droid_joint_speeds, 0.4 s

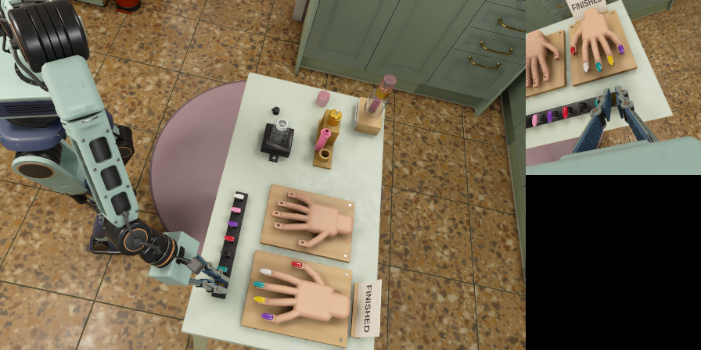R joints 66 51 -4 94 -99 -32 -118, 389 -558 51, 60 -22 -77, -35 -94 0, 12. Torso joints 403. Camera 319 -789 1021, 20 45 -87, 98 -16 13

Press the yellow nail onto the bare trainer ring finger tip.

[-0.10, -0.16, 0.02, 0.16, 0.04, 0.08, 0.04, 1.00, 0.000]
